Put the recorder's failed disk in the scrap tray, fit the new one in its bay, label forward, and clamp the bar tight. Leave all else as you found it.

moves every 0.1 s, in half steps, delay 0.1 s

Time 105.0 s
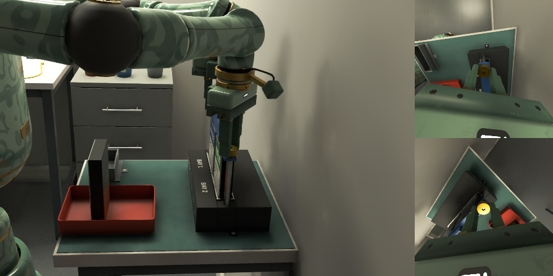C523 R513591446500600500442500419027e468530391 L507592508500600500594500465026e449547550

R499500499499626499500 L499500499499626501500
R499500499500624500500 L499500499499624501500
R497500497500624500500 L497500497501626501500
R496500499500624500500e497528500 L497500497500626500500e497524486
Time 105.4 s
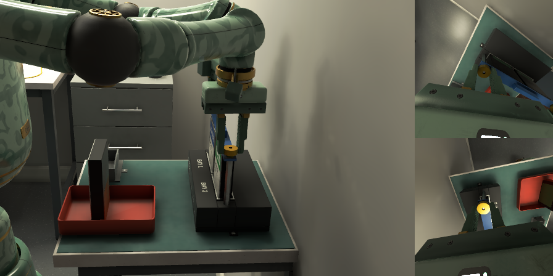C523 R514591446501600500400501496026e467534391 L507592508500600500531500405027e448551548

R494500500500620500500 L498500496499618501500
R494500500501586501500 L498500496499586501500
R494500500501550501500 L497500494500548500500
R494500500500522500500 L496500496500524500500
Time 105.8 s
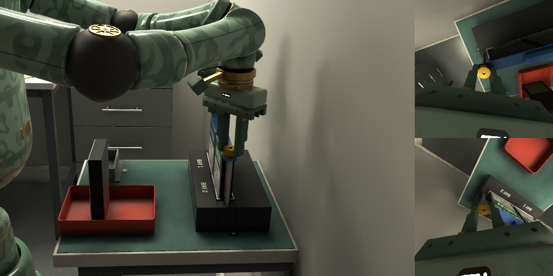C523 R514591446501600500427500568027e467538391 L507592508500600500454500411026e448554546

hold
hold
R496500502500500500524 L497500494500502500524
hold
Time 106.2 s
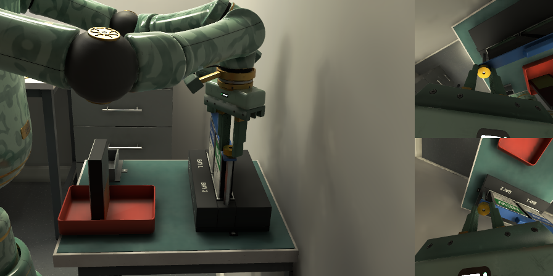C523 R514591446501600500434500575026e467539391 L507592508500600500446500416026e448555546

hold
hold
R499496501 L499496501
R497486500 L497486500
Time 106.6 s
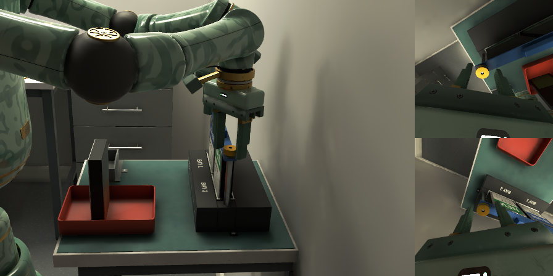C523 R514591446500600500434500575050e467539391 L507593508500600500445500416050e448555545

R497476500 L499474499
R500462500 L500462500
R497452497500500500503 L497452503500500500503
R484442491 L485440508
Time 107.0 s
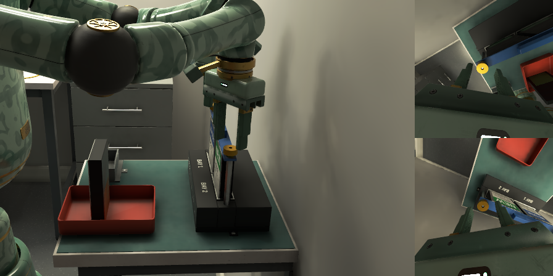C523 R514585446501600500434500575050e467536391 L507587507500600500445500416050e449552546

R467436480500498500504 L465436514e498448550
R445444466500496500500 L439444523500500500503e485450573
R426458457500494503504 L418458531499500501506
R420468454500494503500 L412468531
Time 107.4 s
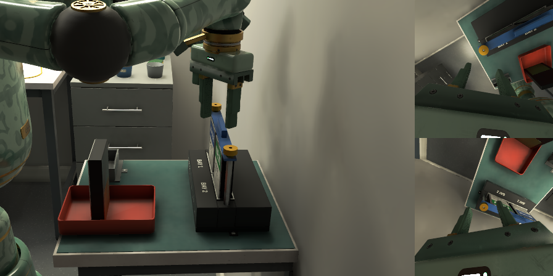C523 R505574441501600500432501574060e466530383 L497575511501600500445501417059e448542556

R426472457499494501500 L419474529
R443480464499496501500 L439480523
R464488478 L460488515
R483494489500498503500 L480494507
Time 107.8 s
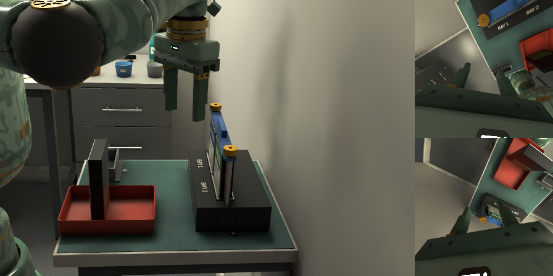C523 R491569433501600500430501571059e461528370 L482570517501600500445501417059e441537570

hold
hold
R499500501500500500500
hold
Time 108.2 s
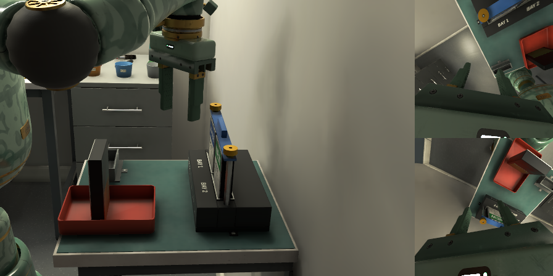C523 R490568432500600500429500571059e460528368 L481569517500600500445500417059e440536572

hold
hold
hold
hold
